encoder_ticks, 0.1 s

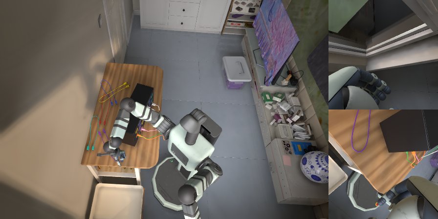R joints 147 36 34 106 62 -55 104, 424 -227 265, 23 57 -79, -73 -44 -53, 14, tips 12 21 104, 13 58 105, 5 36 62, -8 34 56. L joints 130 -3 -40 119 -7 -23 64, 330 433 134, -24 -28 -93, 9 -96 27, 24, tips 12 -21 104, 18 -58 106, 3 -57 105, -10 -58 102. Torso joints 714. Base. Camera 603 278 1658, -40 -38 -83, -74 67 5
3715,2458,2439,3252,2750,1418,3234,14,12,21,104,13,58,105,5,36,62,-8,34,56,3525,2009,1588,3401,1966,1784,2772,24,12,-21,104,18,-58,106,3,-57,105,-10,-58,102,714,0,0,2048

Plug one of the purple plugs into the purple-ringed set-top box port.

3697,2481,2412,3220,2780,1421,3313,14,12,21,104,13,58,105,5,37,62,-8,34,56,3525,2008,1588,3402,1966,1784,2772,24,13,-21,104,18,-58,106,4,-57,105,-10,-58,102,714,0,0,2048
